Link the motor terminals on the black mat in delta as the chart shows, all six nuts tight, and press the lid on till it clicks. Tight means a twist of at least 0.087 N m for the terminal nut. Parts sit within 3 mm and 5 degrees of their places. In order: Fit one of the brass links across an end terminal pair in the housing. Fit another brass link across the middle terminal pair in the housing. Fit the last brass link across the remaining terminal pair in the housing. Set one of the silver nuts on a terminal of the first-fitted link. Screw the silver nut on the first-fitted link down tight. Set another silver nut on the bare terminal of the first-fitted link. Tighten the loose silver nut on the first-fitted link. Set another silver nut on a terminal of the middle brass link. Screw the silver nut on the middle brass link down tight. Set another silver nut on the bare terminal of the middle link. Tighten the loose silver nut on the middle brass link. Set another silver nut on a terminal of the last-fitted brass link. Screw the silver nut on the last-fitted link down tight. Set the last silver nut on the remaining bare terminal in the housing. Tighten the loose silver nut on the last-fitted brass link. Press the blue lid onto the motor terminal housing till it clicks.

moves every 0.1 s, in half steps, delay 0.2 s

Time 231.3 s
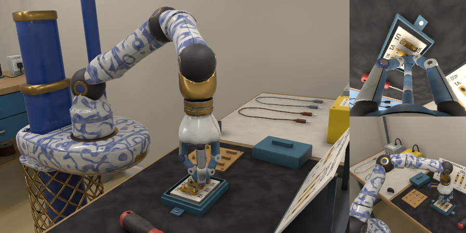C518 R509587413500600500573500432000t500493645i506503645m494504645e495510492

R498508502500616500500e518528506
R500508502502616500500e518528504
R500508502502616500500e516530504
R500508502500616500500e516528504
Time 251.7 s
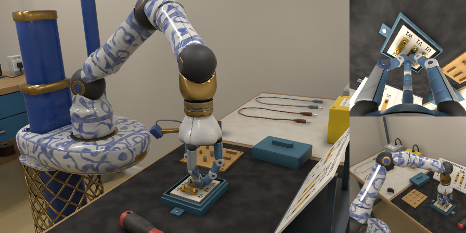C518 R509587413500600500548500588004t500490648i509505648m492505648e484499487

R498510500500534500500
R500510500502564500500t500503498i494497496m506497496e518520506
R500510500502592500500t500504498i493496496m507496496e524526510
R500510500500608500500t500505498i492496495m508495495e526526512
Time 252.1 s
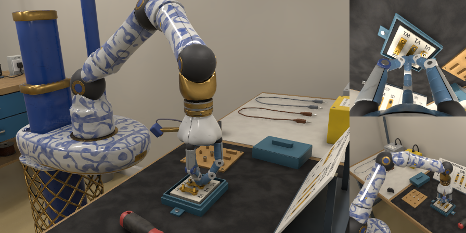C518 R509587413500600499562500579000t500494645i506503645m494504645e486500488

R500510500500610500500i491495495m509494495e526524512
R498510500502610500500e524526510
R500512500502610500500t500506497e522526508
R500512500500610500500e522526508
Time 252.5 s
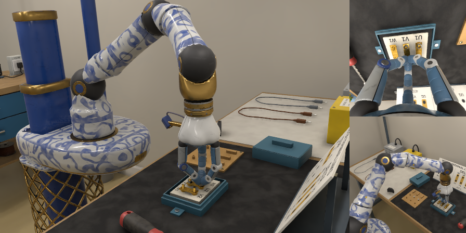C518 R509587413500600499597500524000t500495645i506504645m494505645e490504490

R500512502500610500500e522528510
R500512502502610500500e520528508
R500512502502608500500e520528506
R500512502502608500500e520528506
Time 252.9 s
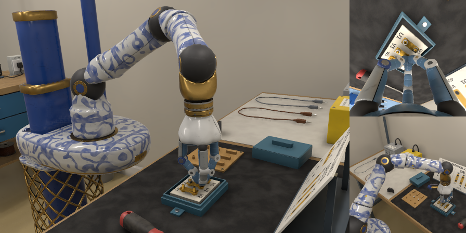C518 R509587413500600499580499440000t500495645i506505645m495504645e495510492

R500512502500610500500e518528506
R500512502500610500500e518530506
R500512502500610500500e516528506
R500512502502610500500e516528504
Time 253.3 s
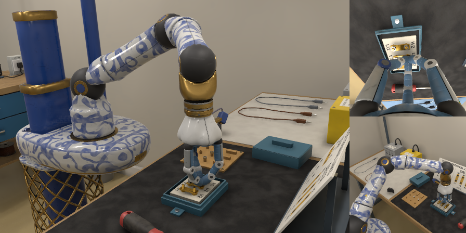C518 R509587413500600499515499401000t500495645i506504645m495504645e498515493

R500512502502610498500e514528502
R502512502500610500500e514528504
R502512502500610500500e514530504
R502512502502608500500e512526502
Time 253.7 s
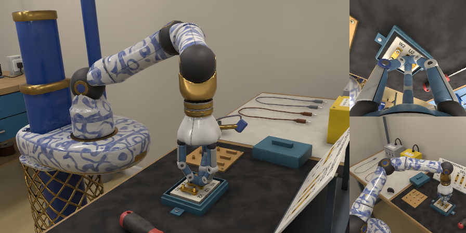C518 R509587413500600500441500420000t500495645i506505645m495504645e501519494

R500512502502610498500e510524500
R500512502500610500500e510524502
R502512502500610500500e510526502
R502512502502610500500e510528500
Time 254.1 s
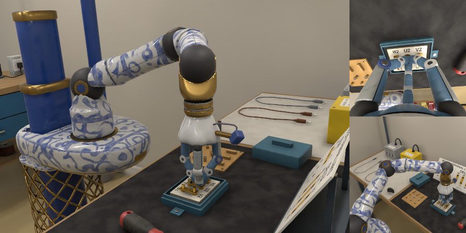C518 R509587413500600500403500475000t500495645i506504645m495505645e502523494

R502512502502610500500
R502512502500608500500
R502512502500602500500e508524502
R502512500502566500500e506522500
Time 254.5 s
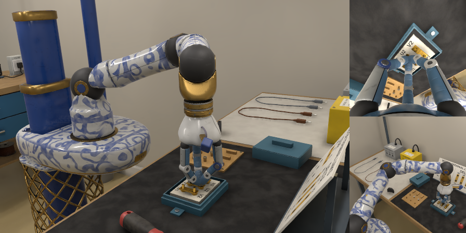C518 R509587413500600500420500559000t500495645i506504645m495505645e504527494

R500512500502526500500e502510498
hold
hold
R502510500t500506497
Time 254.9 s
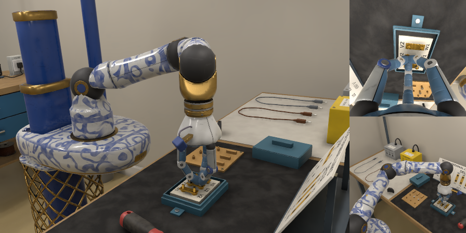C518 R509587413500600500448500585000t500495645i506504645m495505645e504529494

R502506500500498500500t500502498i495497496m504496496
R500504502500488500500t500495500i502501499m497500499
R500502502500472500500t500491502i507504501m493503501
R500502500500438500500t500490503i507504502m492503502
R500502500500408502500t500492502m494503502e496488498
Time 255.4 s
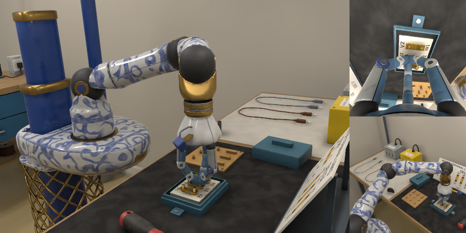C518 R509587413500600500441500581002t500491645i508504645m492505645e504528495

R500500500500392502500t500497501
R500498500500390500500e494484498
R500498498500388500500t500501500
R500500500500390500500e494482498
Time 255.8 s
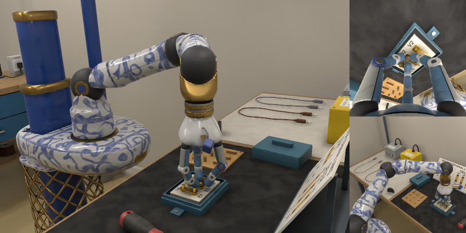C518 R509588413500600500402500522015t500484647i513507647m487508647e503525495

R500500500500390500500
R500500500500390500500e492480498
R500500500500388500500
R500500500500388502500e490480496
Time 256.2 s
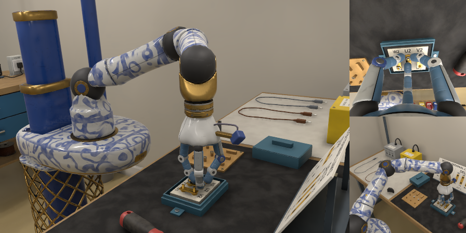C518 R509588413500600500416500445014t500484647i513507647m487508647e501521494

R498500500500390500500
R500498500500390500500e488478496
R498498500500390500500
R500500500500388502500e486478494
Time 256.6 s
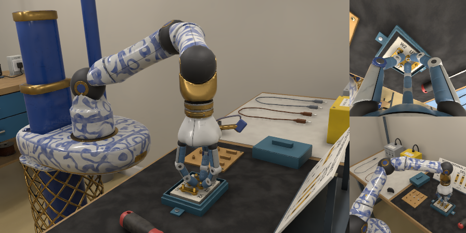C518 R509588413500600500481500402014t500485647i513507647m487508647e499516494

R500500500500390500500
R502500500500390500500e486480494
R500498498500390500500
R500500498500390502500
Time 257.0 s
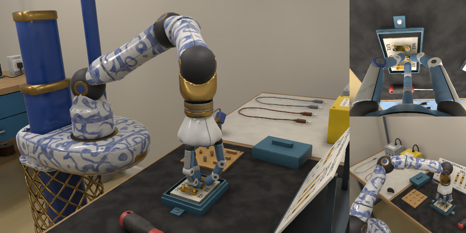C518 R509588413500600500557500418014t500484647i513507647m487508647e495511492

R498500500500390502500e484478492
R498498500500388500500
R500500500500388500500e482480492
R500498500500388500500
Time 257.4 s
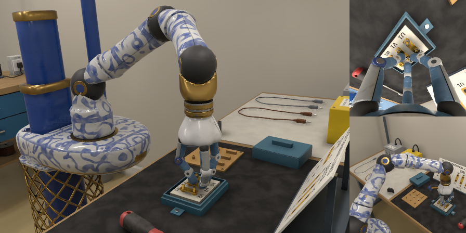C518 R509588413500600500596500474014t500484647i513507647m487508647e493507491

R500500500500390500500
R500498500500390500500e480480490
R500500500500390502500
R502500500498396502500
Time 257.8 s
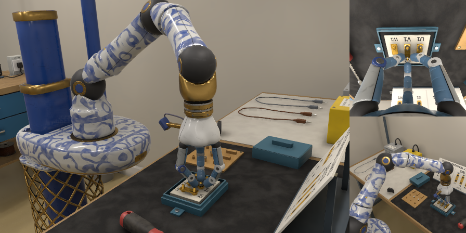C518 R509588413500600500580499560014t500484647i513507647m487508647e487502488

R500500500500432500500
hold
R500500500
hold
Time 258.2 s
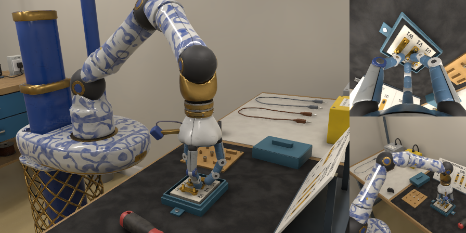C518 R509588413500600500542500591014t500484647i513507647m487508647e484499486

Rt500503500i498499500m502499500
R500500500500504500500t500506500i496498500m504497500
R498498500500506500500i496497500m505497500
R498498500500506500500t500506500i495497500m505497500
R500500500t500502500i495497500m505497500
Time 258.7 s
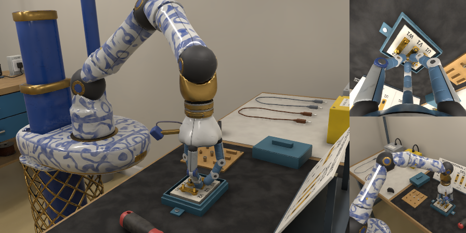C518 R509588413500600500544500590007t500489647i510506647m490506647e484499486

R500502500t500500499i495497499m501500499
R500504500500502500500t500504498i496498497m505497497
R500508500500516500500t500508496i493496495m508496495e510510504
R500510500500534500500t500507497i494497496
